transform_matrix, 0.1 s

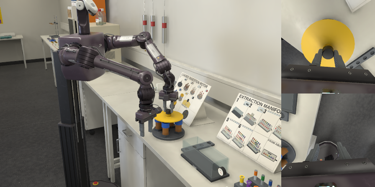R 556 -306 170, 0 0 -100, -37 -93 0, 53. L 583 38 159, 1 0 -100, 100 -9 0, 33. Base. Camera 981 -1512 810, -33 89 -32, 94 34 -2
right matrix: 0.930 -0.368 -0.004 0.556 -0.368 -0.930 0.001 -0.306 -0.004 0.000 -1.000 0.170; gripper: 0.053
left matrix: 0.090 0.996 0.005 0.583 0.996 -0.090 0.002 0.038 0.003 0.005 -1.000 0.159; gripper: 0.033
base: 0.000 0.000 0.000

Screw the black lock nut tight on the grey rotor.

right matrix: 0.930 -0.368 -0.004 0.556 -0.368 -0.930 0.002 -0.306 -0.005 0.000 -1.000 0.170
left matrix: 0.547 0.837 -0.003 0.582 0.837 -0.547 0.004 0.038 0.002 -0.005 -1.000 0.158; gripper: 0.000
